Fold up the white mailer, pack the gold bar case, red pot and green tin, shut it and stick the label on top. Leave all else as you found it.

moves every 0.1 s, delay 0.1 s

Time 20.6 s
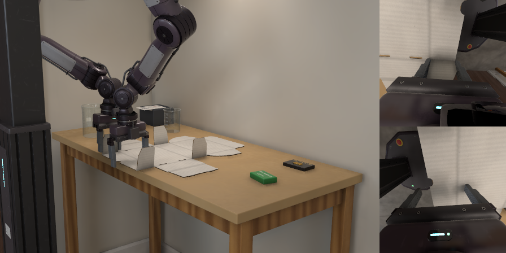C512 R451613633504600503579495561110e490503578 L430610661494600495422493438060e357507667

L503493505485500521500
L503493505484499522500
L503494503485499520522
L502496501490499512500
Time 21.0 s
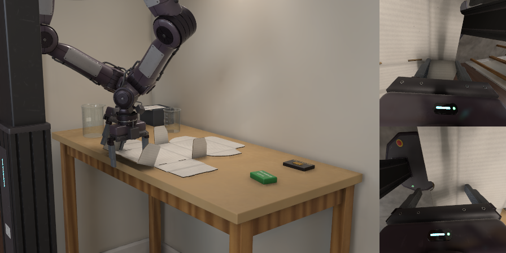C512 R451613633503600503579495561110e489503578 L431607662465590473429456445068e379514653

L503499501
hold
L504501503501500498500
L512492510506500493500
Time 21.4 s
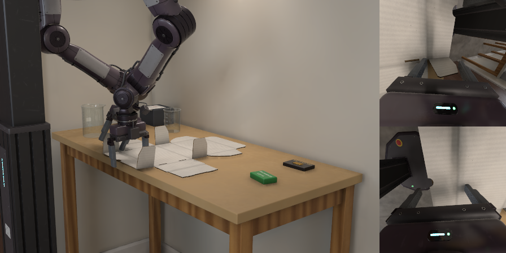C512 R451613633504600503579495561110e489503578 L431605662459586468432449447081e388514651

L521482518510500487500
L521479519512500484500
L523481520514499482500
L525486520515499480500
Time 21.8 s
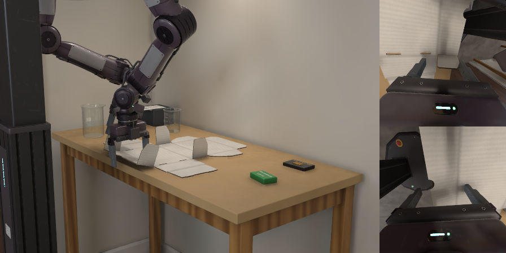C512 R451613634504600503579495561110e490503578 L438598668475595482425469441084e381514651

L526491519515500480500
L524498517512500483500
L520505515508500488500
L515510511505500493500
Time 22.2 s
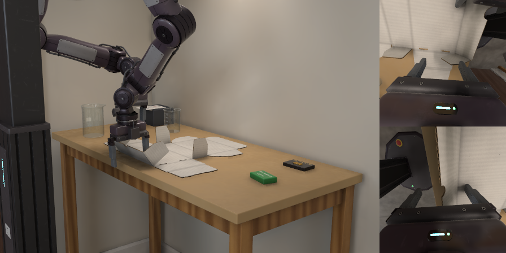C512 R451613634504600503579495561110e489503578 L448593676499600499421499438082e368511664

R498507496 L510512507504500496500
R499499496496499505500 L504511502
R501492498495499507500
R513491508e505494510
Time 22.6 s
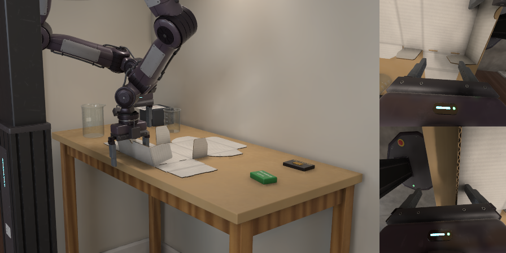C512 R451612633501600501579499562110e490503578 L453594679502600502421503439082e370511669

R526494520498500502500 L495508497
R533498526 L495508497501500498500
R532499526
R525501519
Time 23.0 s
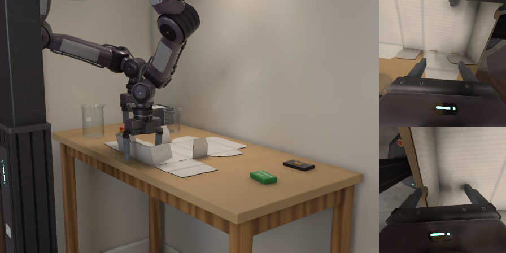C512 R465610643498600498579503562110e491499586 L453594679503600502421504439082e369510670

R514504511
R507508505
R502511502 L494507498501500500497
R501511500 L494500498499500502500
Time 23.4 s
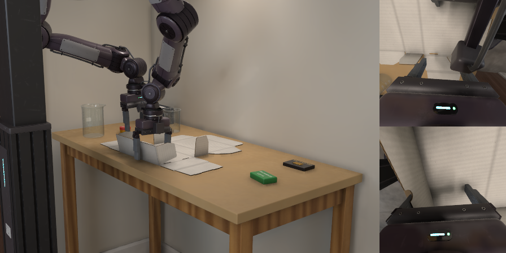C512 R468612646499600499579502562110e490499588 L453594679504600502422504438081e369510670

L496493500498500504500
L512488512499500502497
L529487524
L538492531
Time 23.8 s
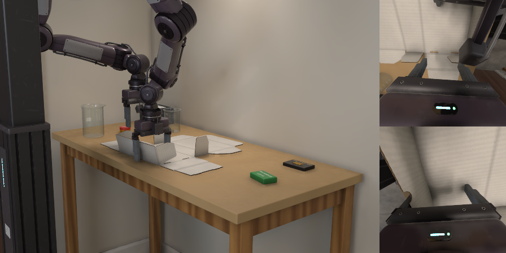C512 R468612647501600500579499562110e490499588 L456590681500600500421500438078e373512666

L539499531e542501511
L532507524
L521516516500500500500
L510530508
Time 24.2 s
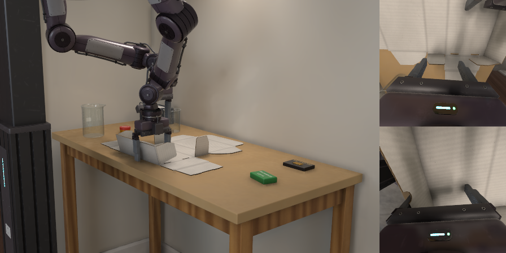C512 R469612647501600501579499561110e490499588 L471592693500600500421500438079e390512670

L503541503
L499540501
L499531501500500499477
L500517500
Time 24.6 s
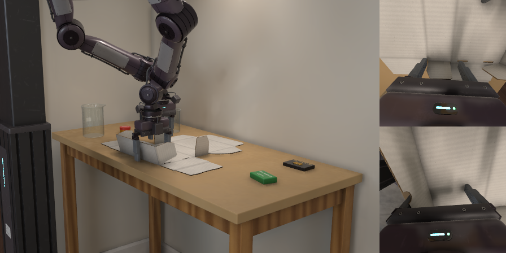C512 R469612647501600501579499561110e490499588 L472607695500600500421500438079e397510677

L500505500
hold
hold
hold
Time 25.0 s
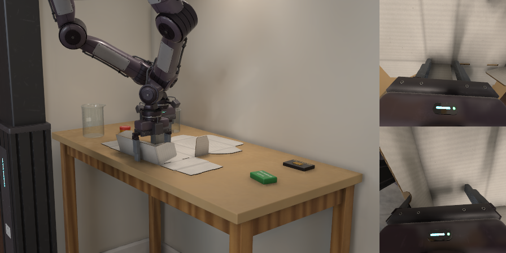C512 R469612647501600501579499561110e490499588 L472610694500600500421500438056e399510677

L499500500501500500500
L499498500505500495500
L499496500510500488500
L498494499515500481500
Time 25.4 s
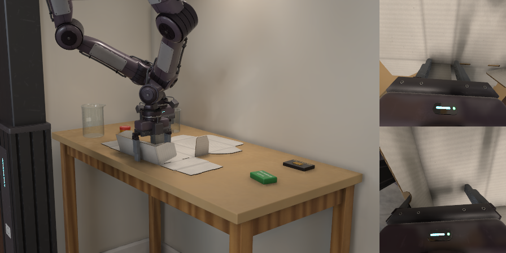C512 R469612647501600501579499561110e490499588 L472609695506600505422508438056e396510677

L497492497518500476500
L495493494519500475500e460494508
L495494495517500477526
L498495498511500486500
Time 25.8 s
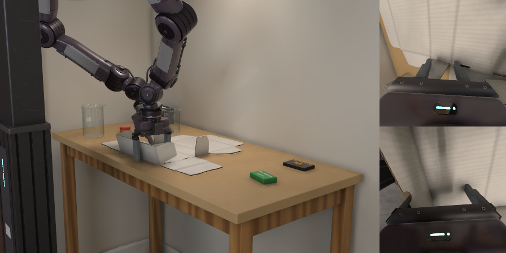C512 R469612647501600501579499561110e490499588 L470607693538588530431548446056e376509681

hold
hold
hold
hold
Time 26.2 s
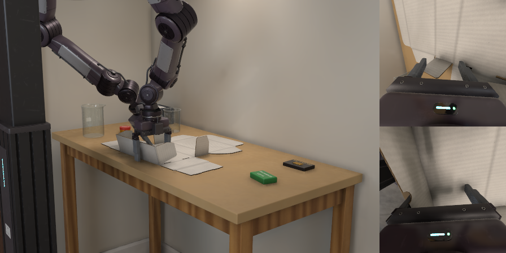C512 R469612647501600501579499561110e490499588 L471605693545582536436558449081e374508681

L495503496499501502500
L488496491493501508500
L481488486487500515500
L480480485485499519500
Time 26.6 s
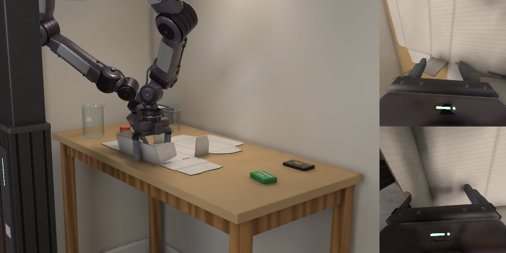C512 R469612647501600501579499561110e490499588 L468603691539587530432549446082e372507682

L478480483484500522500
L478484484483501522500
L478489485484500520500
L479495485488500516500
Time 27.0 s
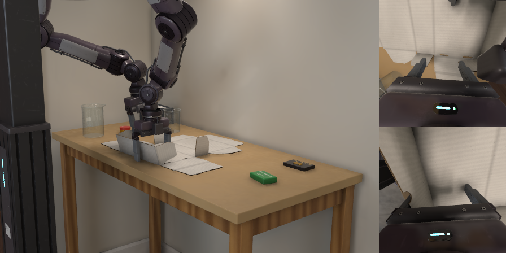C512 R469612647501600501579499561110e490499588 L459595684511599508422514438081e369509675

L478500482490501513500
L481503484492501511500
L488505488494500508500
L496508494500499500500
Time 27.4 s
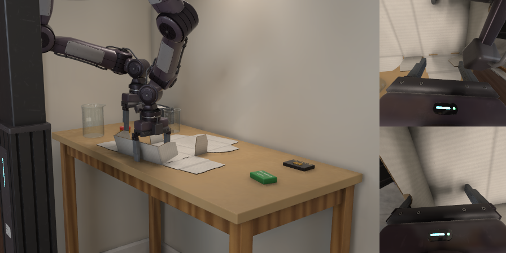C512 R468612647501600502578498563110e491499587 L452595679495600496421494439082e374513663

L498510495505499494476
L496510495504500495500
L495511495
hold
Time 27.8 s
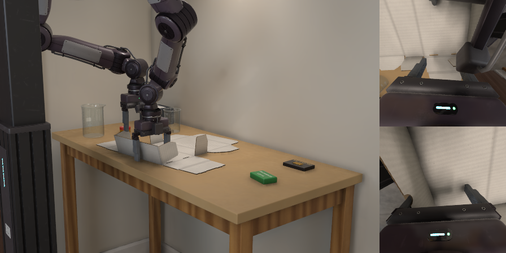C512 R468612647501600501578499562110e490499588 L452595679499600500421499438080e372512666

hold
hold
hold
hold
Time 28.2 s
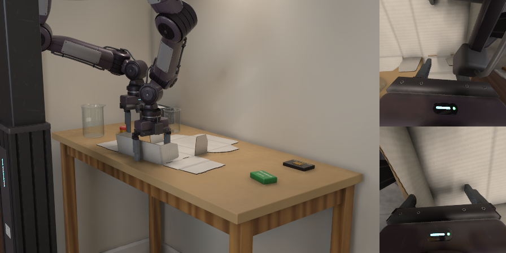C512 R468612647501600501579499562109e490499588 L452596678499600500421499439057e372512666

L498499497
L497491498500498499500
L497485502500492498500
L495483508501487499500
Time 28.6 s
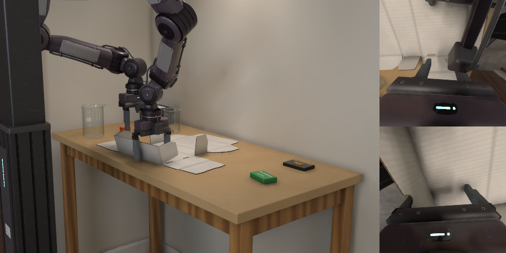C512 R468612647501600501579499562110e490499588 L451593677499600499423499437057e370512665

L486492517501490500500
L479505524
L483523518
L491537509e499497517
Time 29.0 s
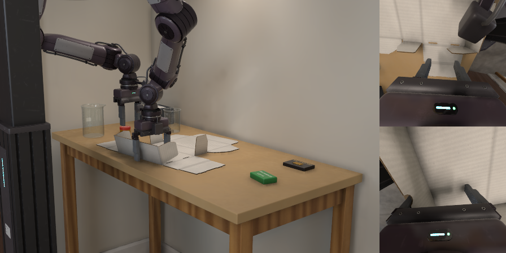C512 R468612647501600501579499562110e490499588 L444592685500600500430500428057e366511662

L497542504
L500539501
L500530500
L500519500
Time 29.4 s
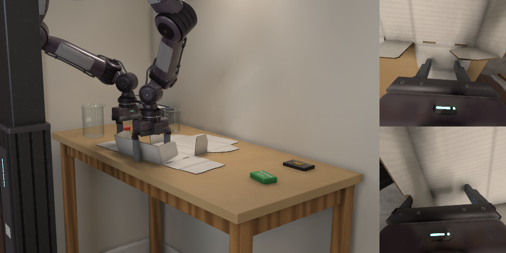C512 R468612647501600501579499562110e490499588 L443611686500600500430500428057e369510669

R501506495497501504500 L501509499500501500500
R500505494497502504500 L502505498500502499500
R500504491497503503500 L504505497500504499500
R498505487497505503500 L506505495499506500500
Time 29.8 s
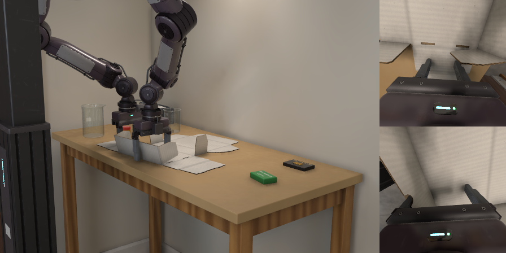C512 R468612647500600501579500561110e490499588 L443612686500600500429500429058e370510670

R498505484497506503500 L507505494500506500500
R497505483497507503500 L507505492500507500500
R497505484497506502500 L507505491499506500500
R497505487497505502500 L506505491499505499500
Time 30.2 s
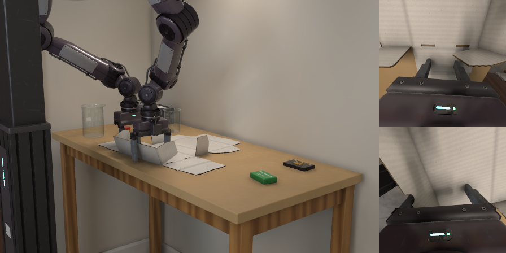C512 R467612644499600501584500554110e491500584 L445612686499600500424500435057e371511671

R498504489 L503507493
R499503492 L502509494500502500500
R499499493
R500496495
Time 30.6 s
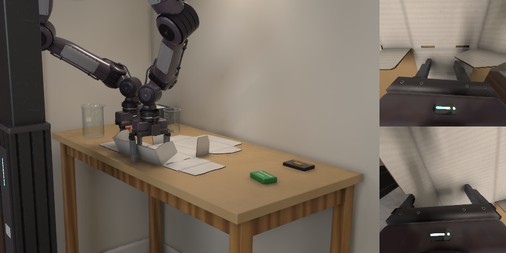C512 R467612642499600500585501552110e492500582 L446612685499600501422500438057e372511672

R504496502499497502500
R507498508499493501500
R508500509499492501500 L500509495
R508502508500493500500 L500509495499501499500
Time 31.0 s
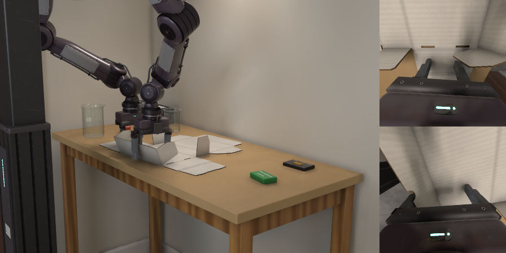C512 R468611643498600498582503557110e492499584 L447612685499600501422500438057e373511672

R505507504500495500500
R504512501 L500506495499501499512
R503511500 L502493497
L507475500499501500522
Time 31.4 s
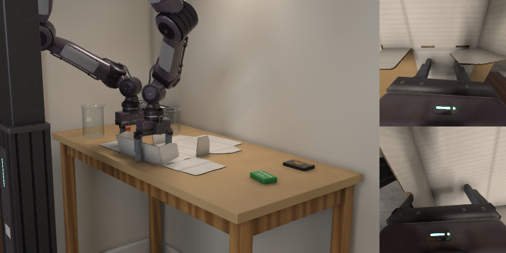C512 R469612645499600499579502562109e491499587 L446612685500600500422500438057e373511672

L519457509
L529451513
L541460515
L549474515
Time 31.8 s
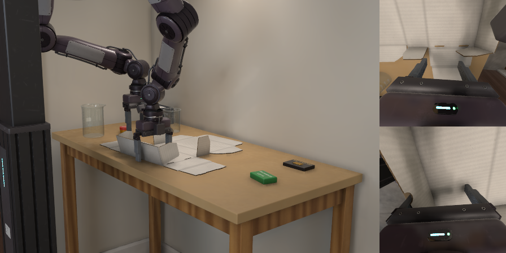C512 R470612645500600500579500562110e491499586 L456594688500600500421500438079e375512668

L545490512
L535500508
L519502504
hold
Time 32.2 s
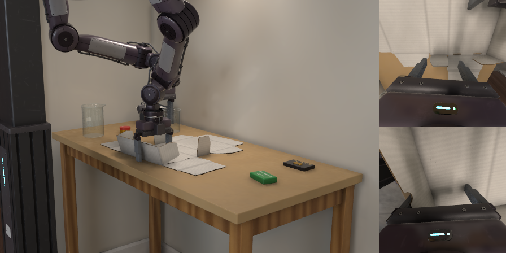C512 R470612645500600500579500562110e491499586 L473590692500600500421499438079e392512670

hold
hold
hold
L500502501
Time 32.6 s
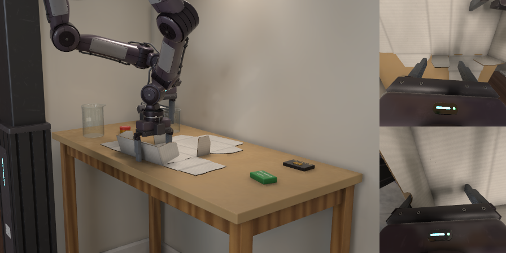C512 R470612645500600500579500562110e491499586 L473590692500600500421500438079e393512671

hold
hold
hold
R501508497497500503481 L500500513500495500500
L500500526500491500500
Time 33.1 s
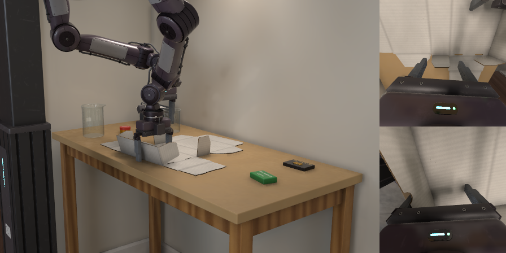C512 R470612645500600500579500562110e491499586 L473591693500600500421500438079e393512671

R502508496497500504500 L502501530500493500500
R503508495 L503505525
R503508493496500505500 L503511516
R499508488495499505500 L502515507
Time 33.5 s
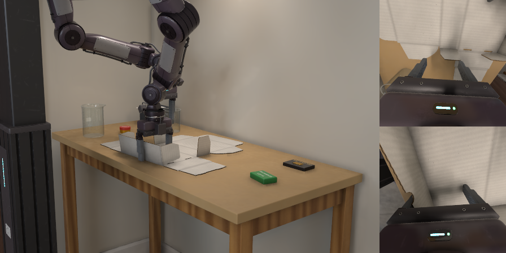C512 R471612646500600501579499561094e492499586 L474592704500600499427499431079e397510675

R499508488 L502513500
R499508488 L503508497
R499508488 L505504492
L508502489
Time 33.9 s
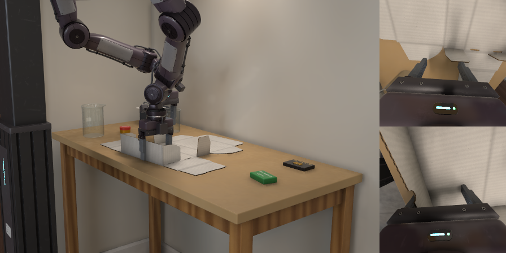C512 R471612646499600500578501562092e492499586 L475598706500600499427499432079e399509678

L512501486
L515501484
L517505481
L517510480
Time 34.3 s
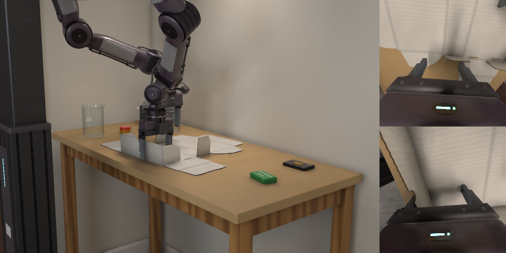C512 R471612646498600500578501562092e492499586 L480599701500600500427500432079e403509677

L516515482
L512519485
L508519490
L505516494
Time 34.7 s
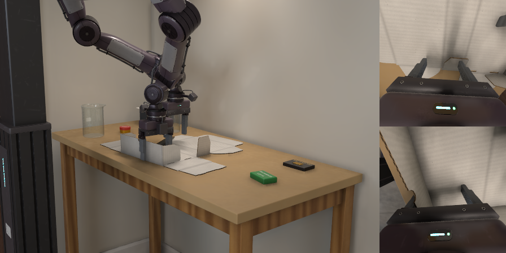C512 R471612646498600500578501562092e492499586 L487605694500600500427499431079e411507676

L502509497
L500500498
L499485499
L498469501
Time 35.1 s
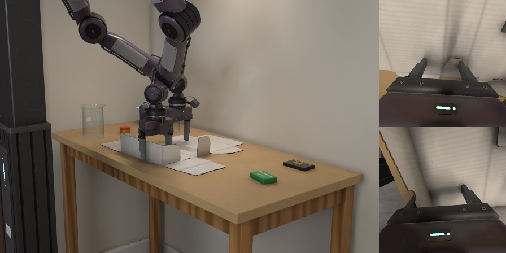C512 R471612646498600500578501562092e492499586 L488609692500600499427499432079e414506675

L496459503e476510495
L491458506e477510492
L479470505
L469485503
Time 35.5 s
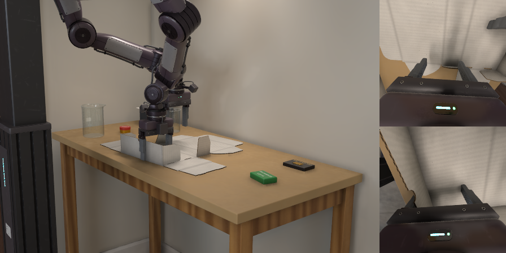C512 R471612646498600500578501562092e492499586 L486594694500600500427500432079e405509673

L466497501
L471501500
L483502500
hold
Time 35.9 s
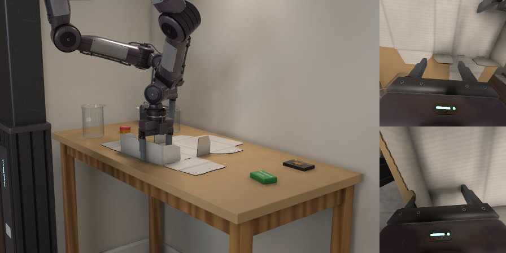C512 R471612646498600500578501562092e492499586 L473591695500600500427500431079e393512670

L500500499
hold
hold
hold
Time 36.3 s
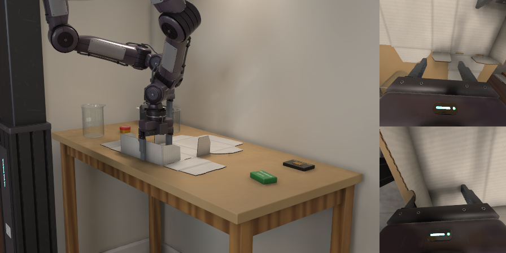C512 R471612646498600500578501563092e492499586 L472591695500600500427500432079e392513669

L500499498
L500498497
hold
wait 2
R499509489 L501509503
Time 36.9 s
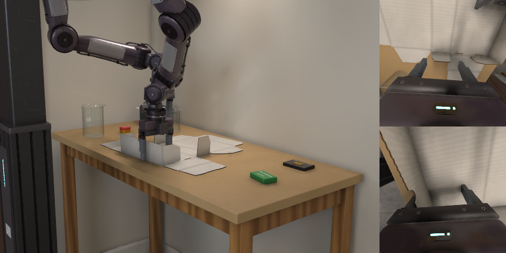C512 R471612646498600500578501563092e492499586 L472591694500600500427500432079e391513669

R499511489 L502519507
L502528506
L501534502
L500534501
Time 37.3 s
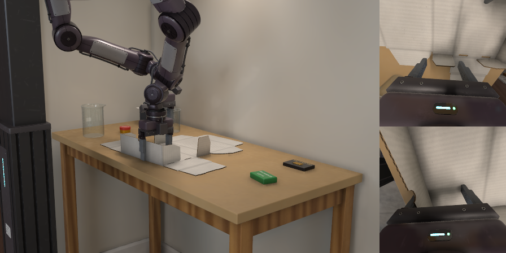C512 R471612646499600500578501563092e492499586 L472600697500600499427499432079e394511673

L500527500501500499477
L500515499
hold
R499511489495501504500
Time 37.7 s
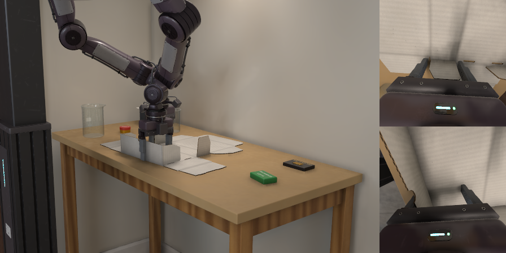C512 R471612646499600501578501563092e492499586 L472610697500600500427500432069e398510676

hold
L501499499500500501492
hold
hold
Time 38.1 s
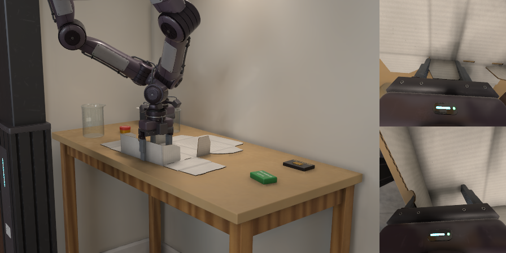C512 R471612646499600500578501562092e492499586 L472610697500600501427501432060e398510676

L501499500500500499504
L500497500504500495500
L500495499510499490500
L499493498517499483500
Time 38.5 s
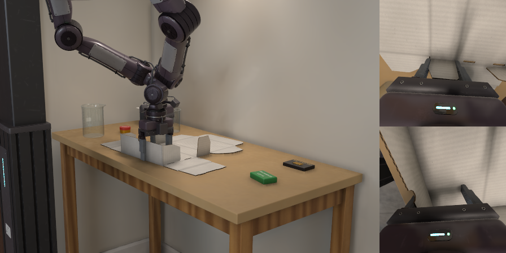C512 R471612646499600500578501562092e492499586 L472610697506600506427508432060e395511676

L498492497520500478500e453496510
Re494500509 L496492495520500477500e464494508
L495493495519500479522
L497496496512500487500
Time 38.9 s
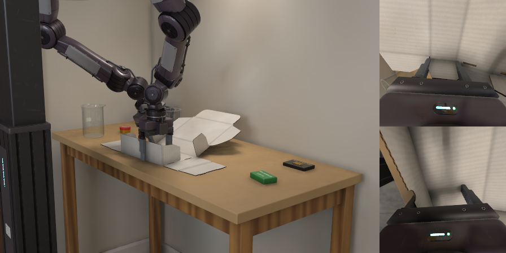C512 R472612646499600500578501562091e492498587 L471606696536587534437549440068e377509680

hold
L496505495
L495504494498500503500
L488497488492500509500
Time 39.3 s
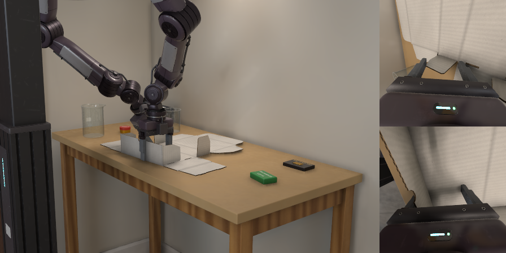C512 R472612646499600500578501562091e493498587 L471604696543581540441559444081e375509680

L481488482486500515500
L478482480483500519500
L476483477481501521500
L474488477481501521500
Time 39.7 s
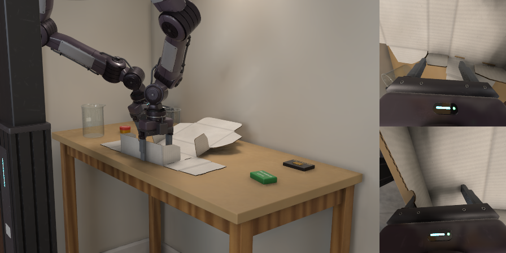C512 R472612646499600500578501562091e493498587 L465597690525594523432534435084e370508680

L473494477482501521500
L474501478485501518500
L477507480488501514500
L482512485490501511500
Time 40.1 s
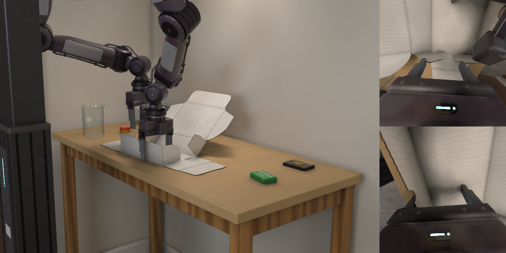C512 R471612646499600500578501562092e492498587 L457592682502600502427503431083e373512665

L488515489493500508500
L493518493499500503500
L495520495503500498476
L494519498
